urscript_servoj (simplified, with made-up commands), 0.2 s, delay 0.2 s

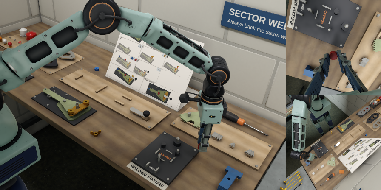R joints 28 57 -23 68 23 59 -1, 511 -410 85, 1 -1 -100, 79 61 1, 25. Torso joints 428. Base. Camera -213 -705 798, 65 50 -58, 63 -77 4
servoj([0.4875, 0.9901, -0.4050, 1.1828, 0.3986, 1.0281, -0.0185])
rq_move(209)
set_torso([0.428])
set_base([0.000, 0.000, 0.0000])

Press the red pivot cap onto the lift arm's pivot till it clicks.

servoj([0.3123, 0.7472, -0.3846, 1.5864, 0.3500, 0.8694, -0.1099])
rq_move(223)
